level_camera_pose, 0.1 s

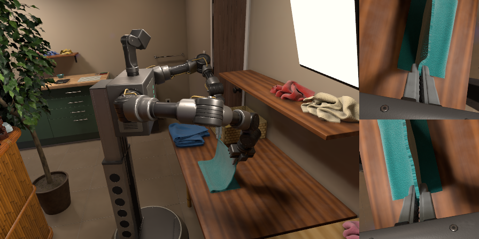R 231 666 973, -20 89 41, 98 15 15, 4. L 191 656 1224, -5 87 -49, -98 -15 -16, 3. Base. Camera 822, -2 40 92, 100 6 0
R558666493480589541598515515004 L548664556495587451402485484003 B500500500

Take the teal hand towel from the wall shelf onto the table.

R564672494484590541598510515005 L553670557498588453402490484001
